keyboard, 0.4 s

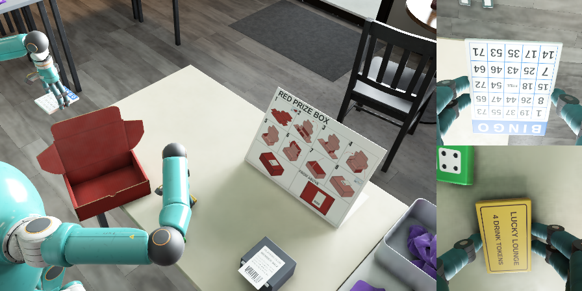R -113 1096 801, 1 100 1, -70 0 71, 54, tips 0 -39 146, 12 32 146, -12 32 146. L -585 941 1151, -1 100 1, -72 -1 69, 94, tips 0 58 146, 12 -53 147, -12 -52 147. Base. Camera 1913, 1 72 70, 100 -2 0

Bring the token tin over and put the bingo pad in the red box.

R> d1 r41 z20 thumb 0 -13 -1 index 0 15 0 middle 0 14 0 L> x15
